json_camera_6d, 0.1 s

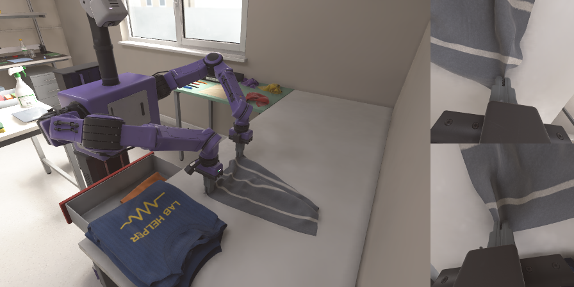R -23 172 922, 0 86 51, 80 30 -52, 3. L 111 46 1095, 0 87 50, -85 -27 46, 3. Base. Camera 1416, 0 -86 -50
{"right": {"position": [-0.023, 0.172, 0.922], "rotation": [0.598, -0.406, 0.691, 0.801, 0.303, -0.516], "gripper": 0.003}, "left": {"position": [0.111, 0.046, 1.095], "rotation": [-0.528, 0.425, -0.735, -0.849, -0.265, 0.456], "gripper": 0.003}, "base": [0.000, 0.000, 0.000]}

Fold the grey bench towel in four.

{"right": {"position": [-0.020, 0.145, 0.899], "rotation": [0.573, -0.415, 0.707, 0.820, 0.290, -0.494], "gripper": 0.000}, "left": {"position": [0.119, 0.030, 1.078], "rotation": [-0.539, 0.422, -0.729, -0.842, -0.272, 0.465], "gripper": 0.001}, "base": [0.000, 0.000, 0.000]}
